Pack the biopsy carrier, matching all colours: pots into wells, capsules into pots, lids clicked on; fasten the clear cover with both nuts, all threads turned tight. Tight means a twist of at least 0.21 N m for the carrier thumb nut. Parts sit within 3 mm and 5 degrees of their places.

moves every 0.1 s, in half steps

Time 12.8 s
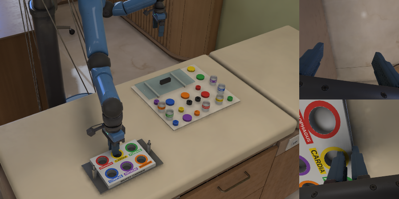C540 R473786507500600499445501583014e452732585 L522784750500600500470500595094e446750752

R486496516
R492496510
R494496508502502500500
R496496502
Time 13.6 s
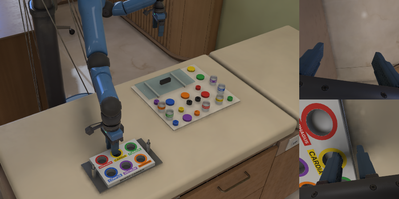C540 R472786509500600500446500584030e452733586 L522784751500600500470500595094e445750752

hold
hold
hold
R502476502500500500517
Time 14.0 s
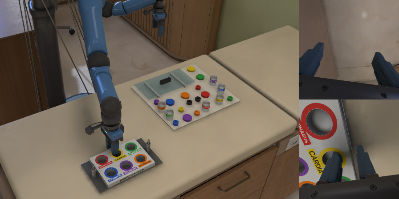C540 R472785509500600500446500584030e452733586 L521784751500600500470500595094e445750752

R510450508498496500500
R532442528492484502500
R559448549486472502500
R579466567480464504500
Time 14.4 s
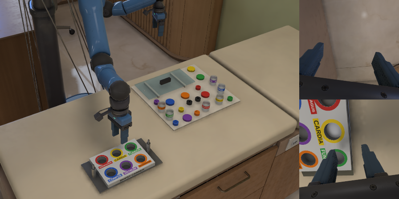C540 R481773516500600491434506574047e455737591 L521784751500600500470500595094e445750752

R589482577478462506500
R593490581478462508500
R593490579478462510500
R593488579478462512500
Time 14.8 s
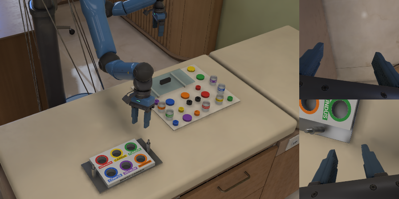C540 R502770534497596474414511550047e462746608 L522784751500600500470500595094e445750752

R593488579480462514500
R593488579480462514500
R591488577480464516500
R581492571482468516500
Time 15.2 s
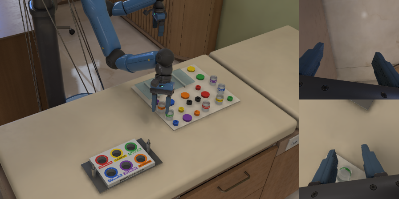C540 R522768552496591458403506522047e468749621 L522784751500600500470500595094e445750752

R569494561484474514500
R550500543488480510500
R534506528494488506500
R518510514498494502500
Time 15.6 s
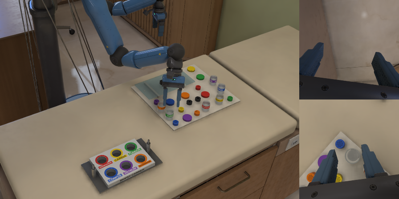C540 R532768561495587450400500509047e472750627 L522784751500600500470500595094e445750752

R506508504
R500506502
hold
hold
hold
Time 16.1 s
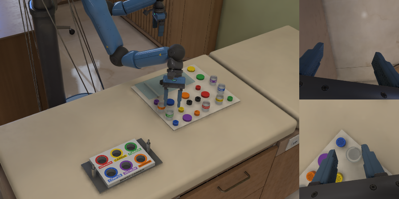C540 R533769561496587450400500509047e472750628 L521784751500600500470500595094e445750752

R492504500
R488514500
R490534500
R496550500
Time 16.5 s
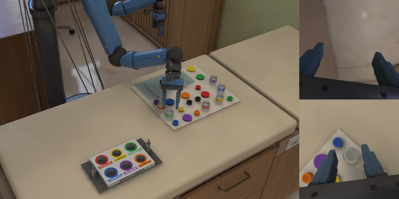C540 R531773561496587450400500509047e470751629 L521784751500600500470500595094e445750752

R500540500
R500522500
hold
R500500502
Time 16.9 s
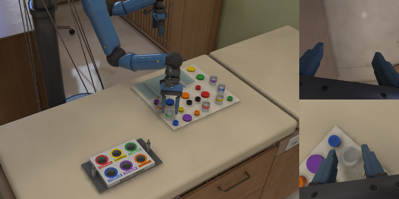C540 R531780561496587450400500509047e468752630 L522784751500600500470500595094e445750752

R500498502500500500485
hold
hold
hold
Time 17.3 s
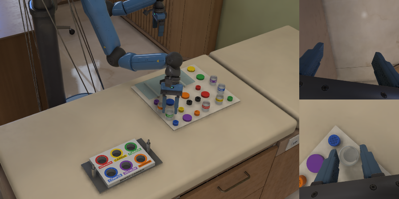C540 R531779561496587450400500509035e468752630 L522784751500600500470500595094e445750752

hold
hold
R500500500500500500497
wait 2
R490488486
R476478470
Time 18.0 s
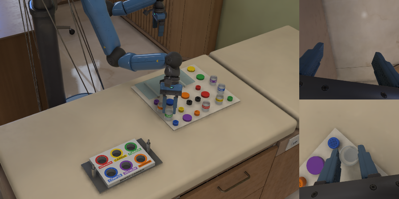C540 R529778559495587450400500509035e468752629 L522784751500600500470500595094e445750752

R459478448
R443482431
R435484421
R433484419
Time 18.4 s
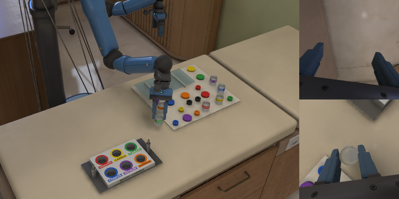C540 R517774543496587450400500509035e465752624 L521784751500600500470500595094e445750752

R431484417
R431484417
R431486417
R433484417
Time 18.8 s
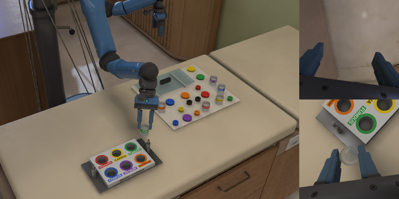C540 R502771525496587451400500509035e461750615 L522784751500600500470500595094e445750752

R437488425
R447492437
R462500454
R476504470
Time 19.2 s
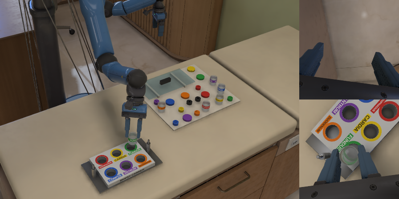C540 R491770512496587451400500509035e459747607 L521784751500600500470500595094e445750752

R488506484
R496506494
R498504500
hold
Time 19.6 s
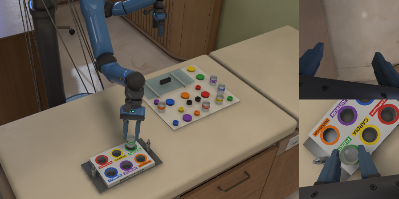C540 R490771511496587450400500509035e458747607 L522784751500600500470500595094e445750752

hold
hold
R500508500
R500518500
R500526502
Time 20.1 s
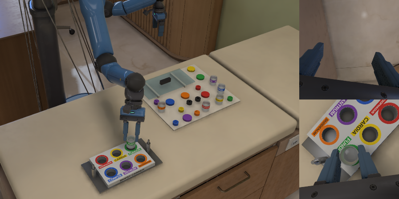C540 R490773510496587450400500509035e458747607 L522784751500600500470500595094e445750752

R498530502
R498526500
R500516500500500500513
R500506500
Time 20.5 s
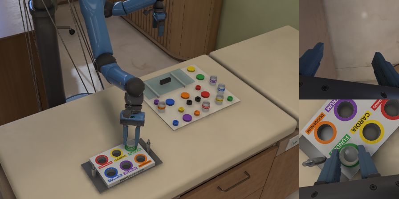C540 R490779511495587450400500509035e457748609 L522784751500600500470500595094e445750752

hold
R500500500
hold
hold
R502476502
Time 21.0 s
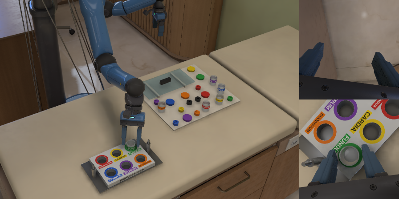C540 R490779511495587450400500509048e457748609 L522784751500600500470500595094e445750752

R508452508
R534448528
R561456549
R581474565
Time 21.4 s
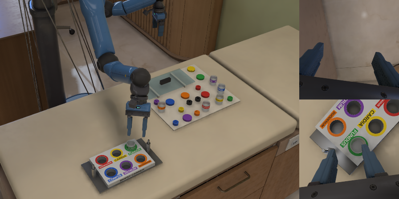C540 R497769517496587450400500509048e461747609 L521784751500600500470500595094e445750752

R593494573
R595502575
R595502575
R593502575
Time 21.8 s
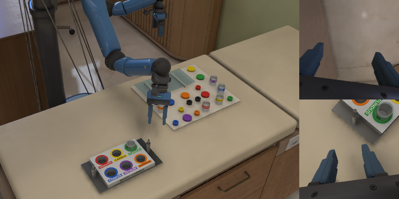C540 R518768533495587450400500509048e469747616 L522784751500600500470500595094e445750752

R593502575
R595500575
R595500575
R595500575
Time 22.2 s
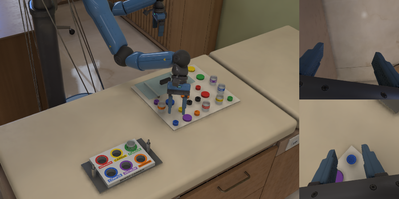C540 R539768550495586450400500509048e479744621 L522784751500600500470500595094e445750752

R595500575
R595500575
R593502575
R585502569
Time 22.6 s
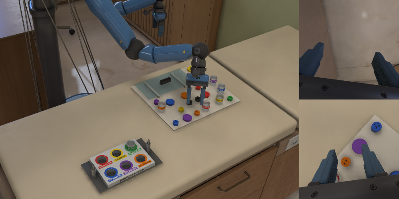C540 R561769567495586450400499509048e492737626 L522784751500600500470500595094e445750752

R571504557
R550508539
R532510526
R516510514
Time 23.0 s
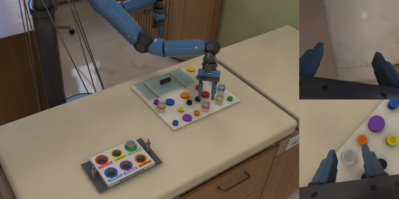C540 R573771577495587450400500509048e500731630 L522784751500600500470500595094e445750752

R506510504
hold
hold
hold
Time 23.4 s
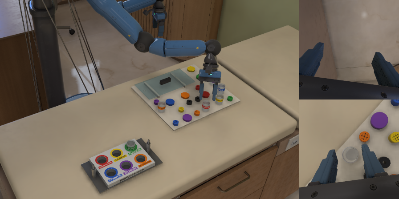C540 R574772577495587450400500509048e500730630 L522784751500600500470500595094e445750752

R498522500
R498542500
R500536498
R500518498
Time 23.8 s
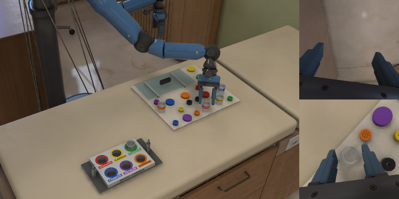C540 R574779577495587450400500509048e500731630 L522784751500600500470500595094e445750752

R500506500
hold
hold
R500500500500500500485
hold
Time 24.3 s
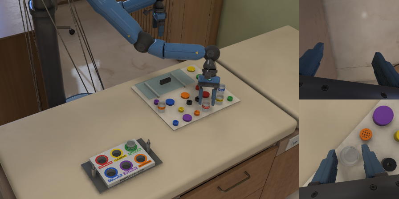C540 R574779577495587450400500509048e500731630 L522784751500600500470500595094e445750752

hold
hold
hold
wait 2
R498498500500500500496
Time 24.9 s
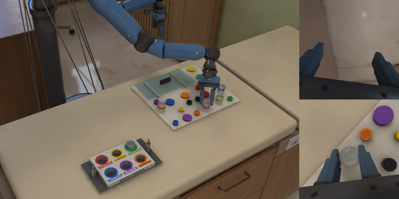C540 R574779577495587450400500509035e500731630 L522784751500600500470500595094e445750752

hold
hold
R500500500
R500496500
R494478496
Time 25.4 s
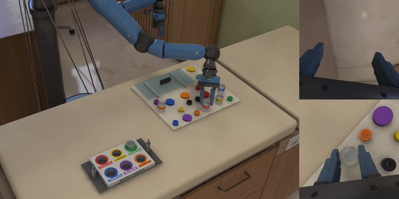C540 R574778577495587450400500509035e500731630 L522784751500600500470500595094e445750752

R484462488
R458464468
R431472447
R415482435
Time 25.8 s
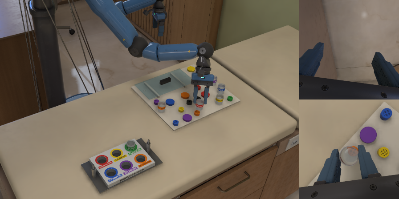C540 R562771569496587450400500509035e494736627 L522784751500600500470500595094e445750752

R409488431
R407492429
R407492429
R407492431
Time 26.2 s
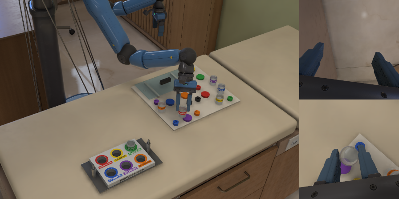C540 R542769553496587451400500509035e481743622 L522784751500600500470500595094e445750752

R407492431
R407492429
R409490429
R409490431
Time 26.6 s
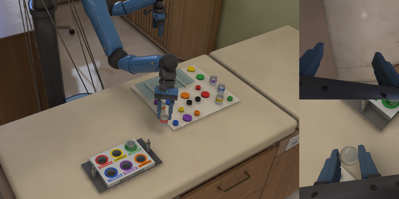C540 R521767537496587450400500509035e471747618 L522784751500600500470500595094e445750752

R409492431
R407492431
R407492431
R409490429
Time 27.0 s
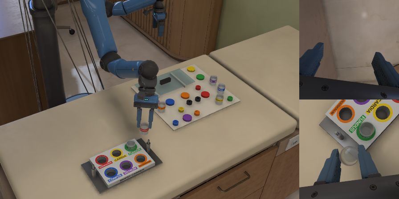C540 R500766521496587451400500509035e463748612 L522784751500600500470500595094e445750752

R409490429
R409492431
R407492431
R407490431
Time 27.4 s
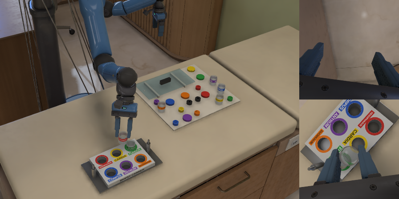C540 R480764505496587451400500509035e456745604 L522784751500600500470500595094e445750752

R411494433
R421506441
R435520451
R462528470
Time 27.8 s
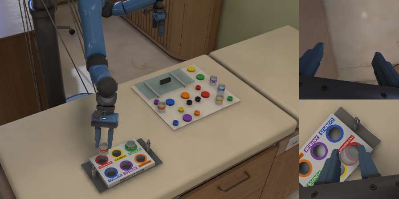C540 R463767493495587451400500509035e449742596 L521784751500600500470500595094e445750752

R484530488
R496524498
R500512500
R500506502
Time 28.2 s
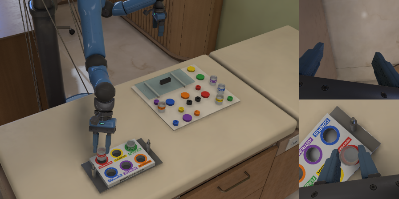C540 R462771492495587450400500509035e448742596 L522784751500600500470500595094e445750752

R500502502
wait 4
R500498500
hold
hold
hold
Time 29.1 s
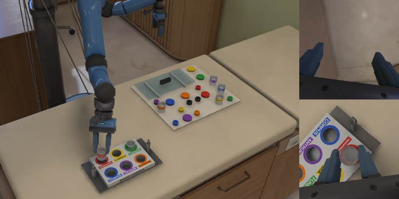C540 R463771492495587450400500509035e448742596 L521784751500600500470500595094e445750752

R498508502
R498520502
R498528500
R500530498
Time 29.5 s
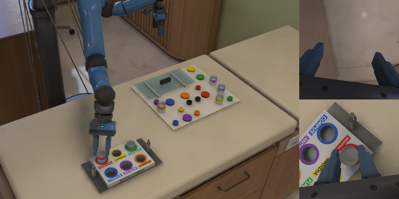C540 R462776492495587450400500509035e448743597 L521784751500600500470500595094e445750752

R500524500
R500514500500500500513
R500506500
hold
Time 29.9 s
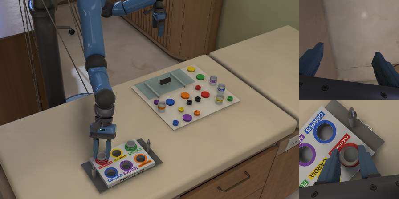C540 R462779492495587450400500509041e448743598 L522784751500600500470500595094e445750752

hold
hold
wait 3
R504478504
R512456512
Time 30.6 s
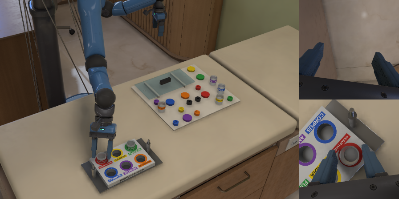C540 R463777493495587450400500509048e448743598 L521784751500600500470500595094e445750752

R540458532500498500500
R569470553
R587484565500496500500
R593494571
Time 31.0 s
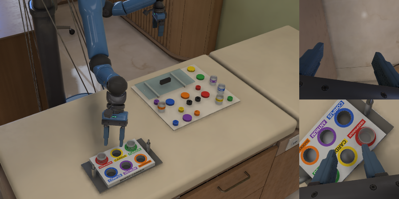C540 R476770503497587450400500507048e453746603 L521784751500600500470500595094e445750752

R595500573500496500500
R595500573
R595500573500496500500
R595498573
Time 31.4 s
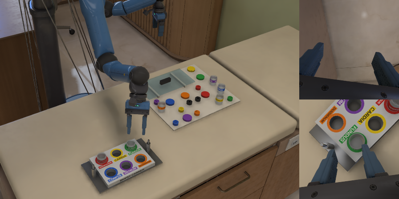C540 R498770520498586449400500504048e459749612 L521784751500600500470500595094e445750752

R595500573502496500500
R595498573502496500500
R595498571500496500500
R595500573500496498500
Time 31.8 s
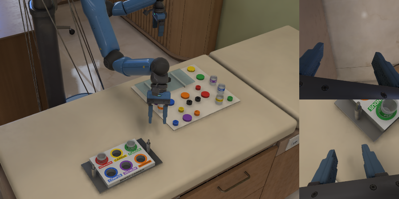C540 R519770536499586450400499501048e467749618 L522784751500600500470500595094e445750752

R593500573502496498500
R593498573502496500500
R597496573500496500500
R595498573500496500500
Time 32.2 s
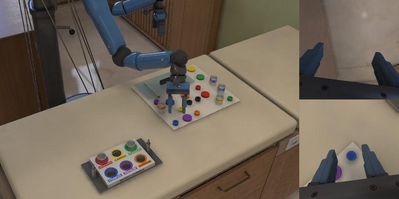C540 R540770552500587450400500499048e477746623 L521784751500600500470500595094e445750752

R595498573500496500500
R595498573500496500500
R595498573500496498500
R593498573502496498500
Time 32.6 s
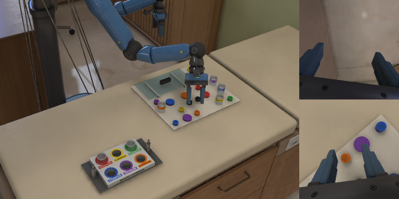C540 R562769569502586450400500496048e489740628 L522784751500600500470500595094e445750752

R593498571502494500500
R593498571
R585500565500496498500
R573502555500496498500
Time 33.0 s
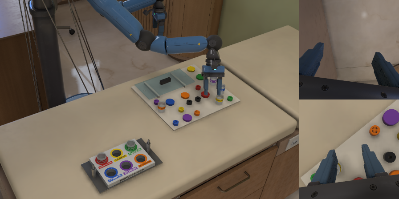C540 R582769585503586450400499493048e503728633 L522784751500600500470500595094e445750752

R552506541
R532510526
R516510512
R506508504
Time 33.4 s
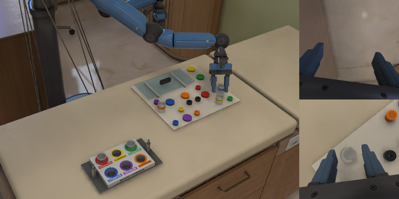C540 R590771591504587450400500492048e510721635 L522784751500600500470500595094e445750752

R502504500
hold
hold
R498500500
hold
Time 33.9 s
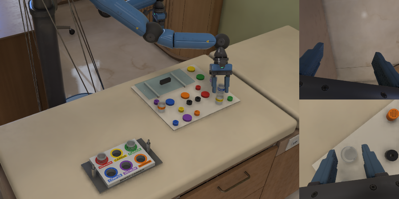C540 R591772591504587450400500492048e510721635 L522784751500600500470500595094e445750752

R502504498
R506512496
R504524498
R500532500
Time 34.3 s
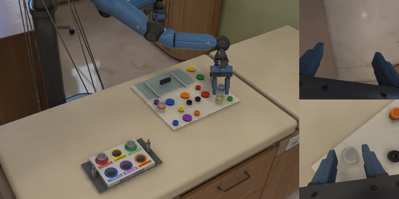C540 R591775591504587450400500492048e511719635 L522784751500600500470500595094e445750752

R500526500
R500516500
hold
hold
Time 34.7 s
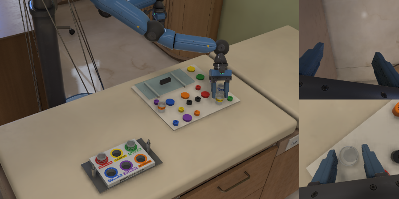C540 R591779591504587450400500492048e511718635 L522784751500600500470500595094e445750752

R500500500500500500484
hold
R500498500
hold
